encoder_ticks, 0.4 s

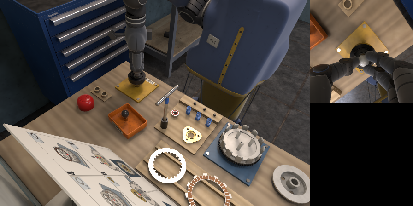R joints 144 31 -118 120 -70 41 -52, 596 -116 95, 0 0 -100, -68 -73 0, 9, tips 0 -15 176, 15 17 177, -15 15 176. Torso joints 380. Base. Camera 1027 332 598, -52 -43 -74, -67 74 4
3690,2399,711,3417,1252,2510,1460,9,0,-15,176,15,17,177,-15,15,176,380,0,0,2048

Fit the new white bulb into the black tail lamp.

3673,2407,731,3413,1231,2506,1833,0,0,4,167,15,1,171,-15,3,172,379,0,0,2048
